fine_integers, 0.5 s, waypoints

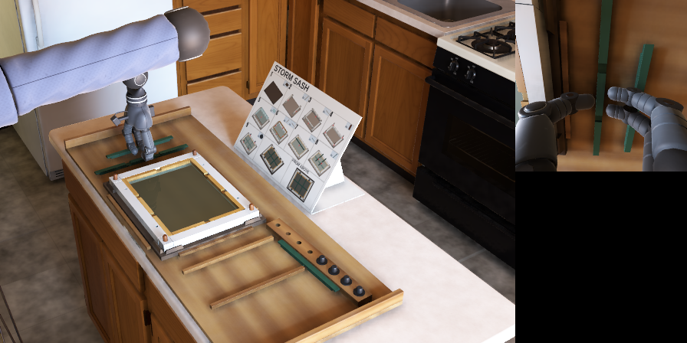R 686 165 34, 0 0 -100, 2 100 0, 18, tips 0 -21 159, 15 19 161, -15 19 161. Base. Camera -61 -1521 1150, 48 69 -54, 82 -57 1
68579,16454,3450,-361,-31409,13,1805,0,-2132,15917,1517,1926,16053,-1517,1921,16063,0,0,0

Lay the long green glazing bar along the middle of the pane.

68681,16443,2239,-491,-31442,-64,1843,0,-2206,15871,1517,1935,16045,-1517,1930,16055,15,30,-2
